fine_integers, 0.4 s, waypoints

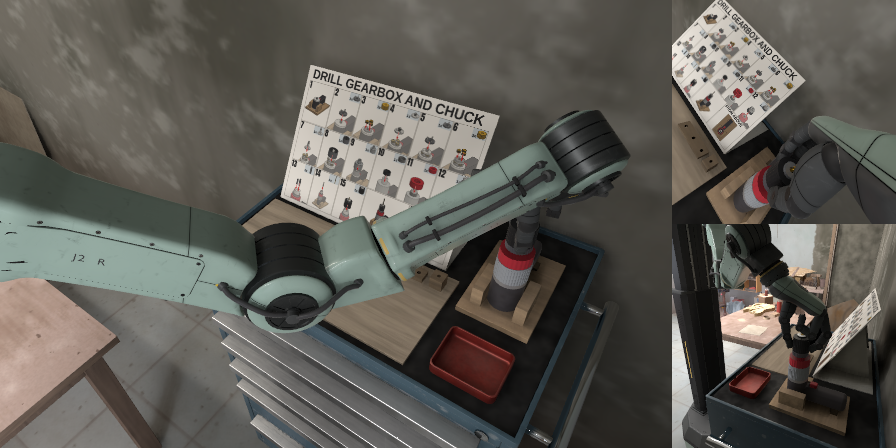R 713 -327 182, 1 -1 -100, 90 43 0, 34, tips 20 29 149, 30 82 150, 8 83 150, -14 52 67. Base. Camera 130 -502 711, 53 52 -67, 67 -74 -5
71257,-32705,18163,16753,26441,-109,3438,2033,2906,14864,3049,8240,14956,755,8268,14985,-1373,5157,6697,0,0,0

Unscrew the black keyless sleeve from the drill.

71328,-32607,18159,12243,28945,45,3465,2102,2892,14869,2967,8230,14963,767,8363,14976,-1370,5161,6689,1,0,-2
